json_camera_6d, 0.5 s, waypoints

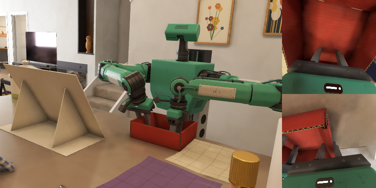R 16 121 1018, 22 80 56, -85 -13 51, 27. L 139 174 945, -6 98 20, 52 -14 84, 50. Base. Camera 1286, 6 -98 -20
{"right": {"position": [0.016, 0.121, 1.018], "rotation": [-0.481, 0.583, -0.655, -0.850, -0.127, 0.512], "gripper": 0.027}, "left": {"position": [0.139, 0.174, 0.945], "rotation": [-0.851, -0.150, 0.504, 0.522, -0.140, 0.841], "gripper": 0.050}, "base": [0.000, 0.000, 0.000]}

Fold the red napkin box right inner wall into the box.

{"right": {"position": [0.017, 0.128, 1.021], "rotation": [-0.545, 0.569, -0.616, -0.831, -0.273, 0.484], "gripper": 0.039}, "left": {"position": [0.139, 0.185, 0.947], "rotation": [-0.851, -0.147, 0.504, 0.523, -0.141, 0.841], "gripper": 0.050}, "base": [0.000, 0.000, 0.000]}
